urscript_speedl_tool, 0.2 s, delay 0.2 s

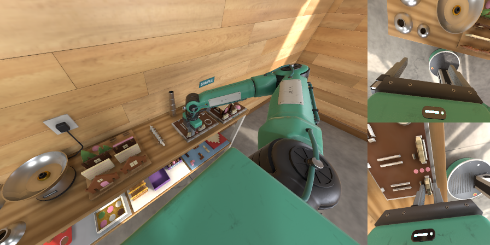R 44 551 463, 0 100 0, 59 0 -81, 20. L -539 286 -9, 0 100 0, 78 0 63, 110. Base. Camera 601, 0 71 70, 100 0 0

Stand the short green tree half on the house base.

speedl(in_tool([-0.188, -0.079, -0.070, -0.01, 0.00, 0.00]), a=5) # right
rq_move(189) # right
speedl(in_tool([0.000, 0.001, 0.000, 0.00, 0.00, 0.00]), a=5) # left
rq_move(0) # left
set_base([0.000, 0.000, 0.00])
